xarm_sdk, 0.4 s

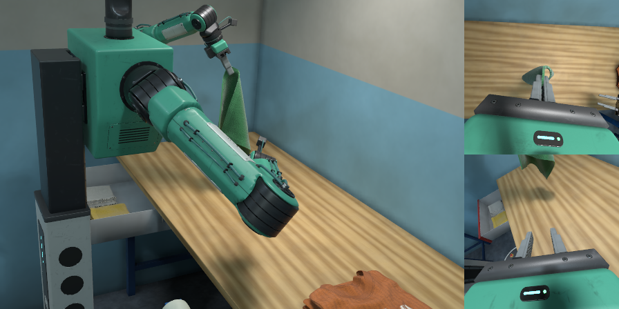R 398 -132 1017, 22 79 -58, 93 -34 -11, 37. L 520 223 1272, 49 -10 -87, -19 -98 0, 3. Base. Camera -367 -1408 1696, 46 81 -37, 88 -47 6
right.set_servo_cartesian([398.3, -132.3, 1016.6, -169.2, -53.9, 61.1])
right.set_gripper_position(287)
left.set_servo_cartesian([520.3, 222.8, 1272.0, 179.8, -29.8, -10.7])
left.set_gripper_position(22)
base.move(0.0, 0.0, 0.0)

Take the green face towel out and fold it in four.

right.set_servo_cartesian([398.8, -45.1, 1024.7, -172.9, -66.8, 58.8])
right.set_gripper_position(256)
left.set_servo_cartesian([519.9, 223.0, 1272.1, 179.8, -29.8, -10.5])
left.set_gripper_position(0)
base.move(-0.1, 0.0, 0.0)
